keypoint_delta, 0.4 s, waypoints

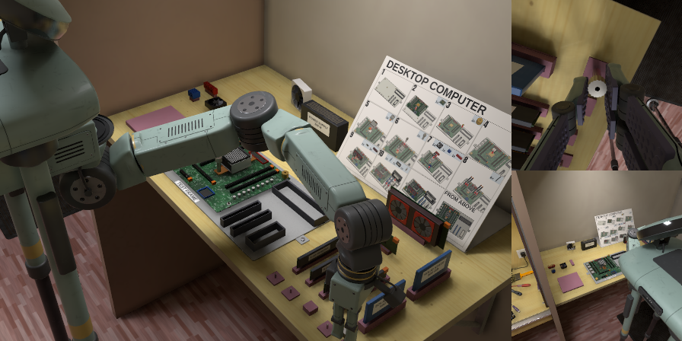R 167 854 680, 0 100 0, -56 0 -83, 16. Base. Camera 1761, 0 60 80, 100 0 0

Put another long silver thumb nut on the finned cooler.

R496472514494500496506500505 B500500500
